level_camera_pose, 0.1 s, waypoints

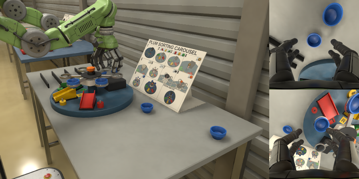R -120 292 952, 0 100 0, -88 0 48, 65, tips 18 -41 147, 18 41 147, -18 41 146, -18 -41 147. L -220 410 1409, 0 100 0, 95 0 -31, 91, tips 19 54 146, 18 -54 147, -18 -54 146, -18 54 147. Base. Camera 489, 0 39 92, 100 0 0
R470573488500600500412500548065t500500500i500500500m500500500r500500500 L445603602500600500595500469091t500500500i500500500m500500500r500500500 B500500500

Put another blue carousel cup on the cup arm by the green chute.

R470573488500600500412500548066m500501501 Lt500500501m500500501 B499500500
